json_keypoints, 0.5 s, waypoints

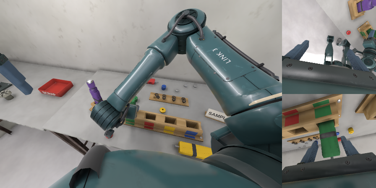R 396 -84 130, 58 -40 -71, 57 82 0, 66. L 358 212 350, 0 0 -100, 0 -100 0, 110. Base. Head -21 45. Camera 105 -29 503, 66 -25 -71, -36 -93 0
{"right": {"points": [326.8, -35.7, 214.6, 371.6, -119.6, 129.7, 421.0, -48.6, 129.7]}, "left": {"points": [358.6, 212.1, 469.5, 358.6, 147.0, 349.6, 358.4, 277.0, 349.5]}, "base": [0.0, 0.0, 0.000], "head": [-0.368, 0.786]}

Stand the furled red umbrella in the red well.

{"right": {"points": [369.3, -84.0, 261.5, 403.8, -151.2, 156.9, 468.6, -86.3, 179.2]}, "left": {"points": [358.6, 212.3, 469.2, 358.6, 147.1, 349.3, 358.4, 277.1, 349.2]}, "base": [-0.1, 0.0, 0.000]}
